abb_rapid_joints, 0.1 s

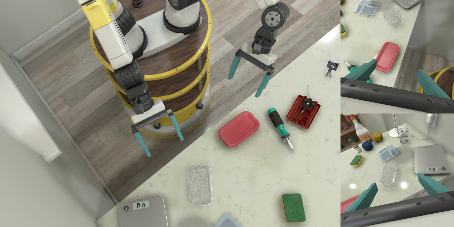R joints -21 5 -27 126 7 2 168, 636 -206 196, 74 2 -67, -3 -100 -6, 110. L joints 9 10 -3 113 32 50 76, 565 147 178, 28 -49 -83, -93 -35 -11, 110. Camera 991 -247 1257, -38 9 -92, 44 89 -9
T_ROB_R: MoveAbsJ [-21.3,5.0,-26.5,125.5,7.0,1.6,167.9], vmax, fine, tool0;
T_ROB_R: g_MoveTo 110.0;
T_ROB_L: MoveAbsJ [8.8,9.5,-3.1,112.7,32.1,49.7,76.2], vmax, fine, tool0;
T_ROB_L: g_MoveTo 110.0;

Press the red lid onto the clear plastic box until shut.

T_ROB_R: MoveAbsJ [-39.5,8.6,-44.0,125.0,7.0,0.3,172.2], vmax, fine, tool0;
T_ROB_L: MoveAbsJ [8.1,11.6,-2.9,110.8,30.8,49.9,77.0], vmax, fine, tool0;
